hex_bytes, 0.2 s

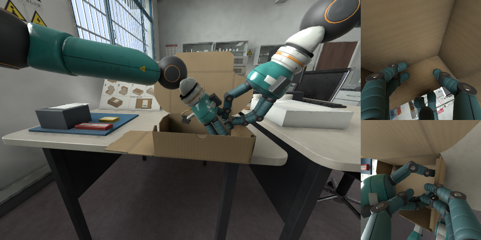R 145 97 313, -45 84 29, 88 47 1, 15, tips 0 -22 145, 12 14 144, -12 6 142. L 146 147 324, 71 70 11, 24 -39 89, 49, tips 0 33 146, 12 -35 148, -12 -31 147. Base. Head 7 18. Camera 186, 0 31 95, 100 0 0

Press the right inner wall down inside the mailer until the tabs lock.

83277A75E800800800B7480080080080082180280084E7FC8008008008008008009178008008008008147FD8007F87F2800800800800800
